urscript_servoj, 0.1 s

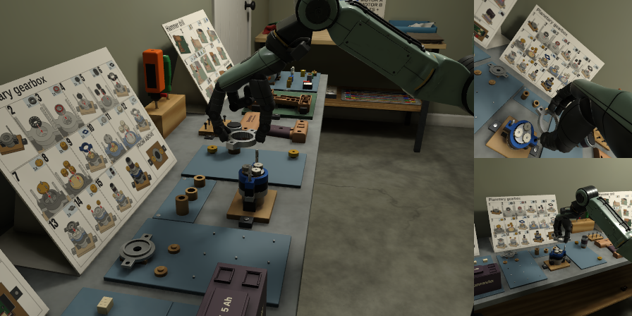R joints 10 6 115 -10 -85 13, 584 -104 133, -1 0 -100, 90 -43 0, 49, tips 19 20 149, 30 88 150, 8 88 150, -13 51 67. Torso joints 766. Camera 753 659 437, -19 -89 -42, -98 21 0
servoj([0.1737, 0.1012, 2.0057, -0.1685, -1.4846, 0.2331])
rq_move(147)
set_thumb([0.019, 0.020, 0.149])
set_index([0.030, 0.088, 0.150])
set_middle([0.008, 0.088, 0.150])
set_ring([-0.013, 0.051, 0.067])
set_torso([0.766])

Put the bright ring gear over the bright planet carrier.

servoj([0.1838, 0.0848, 2.0381, -0.0623, -1.4845, 0.0932])
rq_move(180)
set_thumb([0.020, 0.036, 0.146])
set_index([0.030, 0.081, 0.149])
set_middle([0.008, 0.080, 0.148])
set_ring([-0.013, 0.050, 0.068])
